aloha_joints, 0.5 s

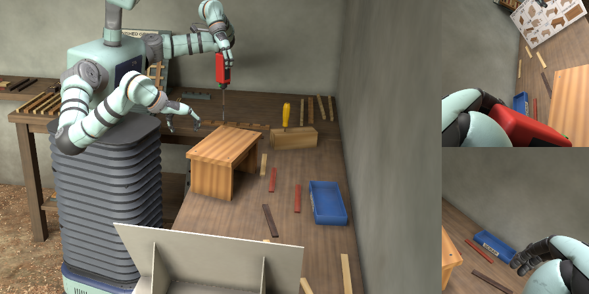R joints 40 62 11 95 121 -106 37, 515 -353 332, 1 37 -93, 91 39 16, 53, tips 13 7 105, 18 72 106, 4 72 105. L joints 90 52 -36 113 119 -118 75, 459 82 411, 6 9 -99, -77 64 1, 36, tips 22 -14 104, 16 -64 106, 2 -61 105. Torso joints 239. Base. Camera 1138 -1584 893, -35 84 -41, 92 39 2
[1.569, 0.909, -0.626, 1.972, 2.084, -2.066, 1.302, 0.44, 0.022, -0.014, 0.104, 0.016, -0.064, 0.106, 0.002, -0.061, 0.105, 0.700, 1.074, 0.194, 1.665, 2.119, -1.856, 0.654, 0.65, 0.013, 0.007, 0.105, 0.018, 0.072, 0.106, 0.004, 0.072, 0.105, 0.239, 0.000, 0.000, 0.000]

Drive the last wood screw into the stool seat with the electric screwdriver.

[1.538, 0.893, -0.610, 1.991, 2.062, -2.075, 1.312, 0.25, 0.020, -0.027, 0.102, 0.017, -0.054, 0.103, 0.003, -0.058, 0.104, 0.699, 1.075, 0.196, 1.666, 2.121, -1.856, 0.654, 0.66, 0.012, 0.006, 0.105, 0.018, 0.072, 0.106, 0.004, 0.073, 0.105, 0.239, 0.000, 0.000, 0.000]
